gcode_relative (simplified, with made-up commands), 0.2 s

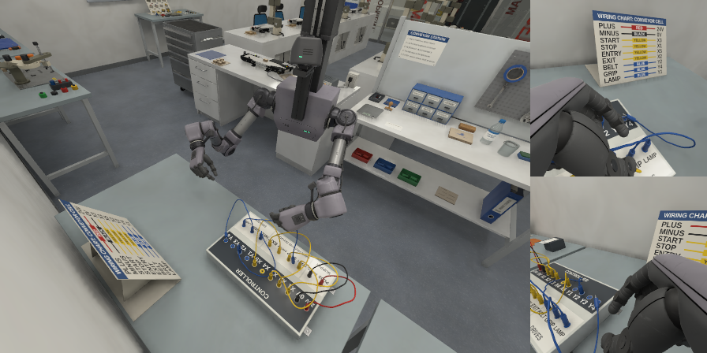R 560 -201 212, -1 68 -73, 98 16 13, 12, tips 15 27 124, 22 65 126, 5 44 74, -11 40 66, -27 38 60. L 616 137 226, -37 -61 -70, -88 46 7, 12, tips 15 -27 124, 22 -65 125, 5 -43 74, -11 -40 66, -27 -38 60. Base. Camera 1153 308 936, -67 -29 -68, -45 89 6

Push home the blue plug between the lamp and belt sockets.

T1 G91 G1 X3.8 Y2.3 Z-1.0 A0.5 B0.4 C0.5 S15.4
T1 M100 (thumb) -0.1 -2.1 1.0
T1 M100 (index) -0.1 3.1 0.0
T2 G91 G1 X3.4 Y-4.3 Z5.4 A0.4 B0.5 C1.5 S11.8
